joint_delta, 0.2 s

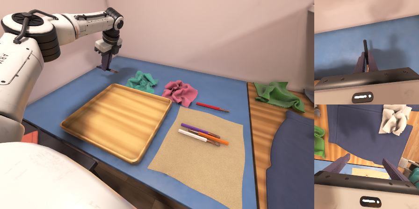R joints 119 34 -105 77 113 -98 -56, 521 -222 161, 0 0 -100, -99 -12 0, 128. L joints 109 47 -121 44 83 -87 -90, 550 630 77, -5 47 -88, 99 10 0, 12. Torso joints 202. Base. Head 32 42. Camera 141 44 397, 63 39 -67, 53 -85 0

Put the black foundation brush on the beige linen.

L533509505554490463530498 B500500500 E501500
